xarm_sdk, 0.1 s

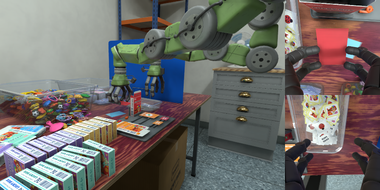R 541 -220 91, 0 0 -100, 1 -100 0, 93, tips 18 -55 147, 18 55 147, -18 55 147, -18 -55 147. L 647 -47 49, 0 2 -100, -2 100 1, 48, tips 18 32 132, 18 -32 131, -18 -31 131, -18 32 131. Base. Camera 98 622 269, 52 -83 -20, -85 -53 1
right.set_servo_cartesian([541.2, -220.0, 91.0, 179.8, 0.1, 0.4])
right.set_gripper_position(629)
right.move_thumb(18.4, -54.8, 147.0)
right.move_index(18.4, 54.6, 146.6)
right.move_middle(-18.4, 54.6, 146.6)
right.move_ring(-18.4, -54.8, 146.7)
left.set_servo_cartesian([647.0, -46.6, 49.4, 179.1, 0.3, -178.6])
left.set_gripper_position(325)
left.move_thumb(18.4, 31.9, 132.1)
left.move_index(18.4, -32.3, 131.1)
left.move_middle(-18.4, -31.3, 131.0)
left.move_ring(-18.4, 32.4, 131.5)
base.move(0.0, 0.0, 0.0)

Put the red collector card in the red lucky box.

right.set_servo_cartesian([541.2, -220.0, 91.1, 179.7, 0.1, 0.4])
right.set_gripper_position(632)
right.move_thumb(18.4, -54.9, 147.0)
right.move_index(18.4, 55.3, 146.6)
right.move_middle(-18.4, 55.4, 146.6)
right.move_ring(-18.4, -54.6, 146.6)
left.set_servo_cartesian([646.9, -46.3, 56.1, 179.0, 0.1, -178.6])
left.set_gripper_position(225)
left.move_thumb(18.4, 29.0, 131.7)
left.move_index(18.4, -25.5, 128.5)
left.move_middle(-18.4, -25.5, 129.5)
left.move_ring(-18.4, 25.3, 128.5)
base.move(-0.1, 0.0, 0.0)
